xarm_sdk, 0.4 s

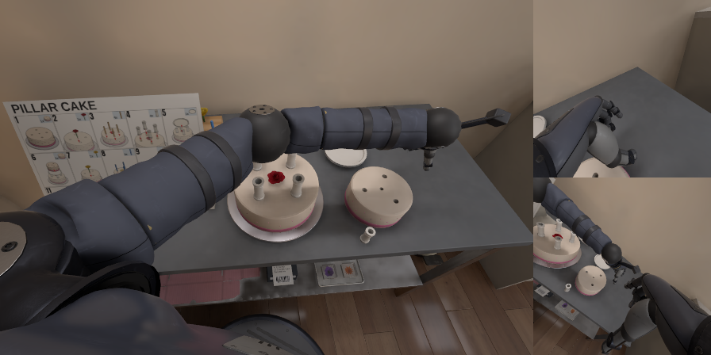R 445 -263 337, 0 1 -100, 83 56 1, 72, tips 15 -12 123, 15 106 124, 6 44 75, -10 40 66, -21 39 60. L 674 -153 121, 14 -38 -91, -94 -34 0, 43, tips 15 -7 124, 15 -86 125, 6 -44 74, -10 -40 66, -21 -39 59. Base. Head 25 53. Camera 117 31 586, 55 26 -80, 42 -91 0
right.set_servo_cartesian([444.5, -263.3, 337.4, 179.4, -0.6, 124.3])
right.set_gripper_position(635)
right.move_thumb(15.3, -12.0, 123.1)
right.move_index(15.0, 105.6, 123.7)
right.move_middle(6.1, 43.8, 74.7)
right.move_ring(-10.2, 40.4, 65.9)
right.move_little(-21.2, 39.1, 59.8)
left.set_servo_cartesian([674.5, -152.6, 121.4, -179.9, -23.9, -70.0])
left.set_gripper_position(378)
left.move_thumb(14.6, -7.4, 124.0)
left.move_index(15.1, -86.3, 125.4)
left.move_middle(5.9, -43.7, 74.1)
left.move_ring(-9.8, -39.9, 66.0)
left.move_little(-21.0, -38.7, 59.3)
base.move(0.0, 0.0, 0.0)
head.move(25.0, 52.9)

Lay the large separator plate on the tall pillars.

right.set_servo_cartesian([444.7, -262.8, 337.3, 179.4, -0.6, 124.3])
right.set_gripper_position(637)
right.move_thumb(15.2, -12.0, 123.1)
right.move_index(15.3, 106.4, 123.5)
right.move_middle(6.0, 43.3, 75.3)
right.move_ring(-10.3, 40.4, 65.9)
right.move_little(-20.8, 38.4, 60.0)
left.set_servo_cartesian([674.8, -151.7, 121.4, -179.9, -23.9, -70.0])
left.set_gripper_position(377)
left.move_thumb(14.6, -7.6, 124.0)
left.move_index(15.0, -86.5, 125.6)
left.move_middle(5.8, -43.9, 74.0)
left.move_ring(-9.9, -40.0, 65.8)
left.move_little(-20.8, -38.6, 59.3)
base.move(0.0, 0.0, 4.6)
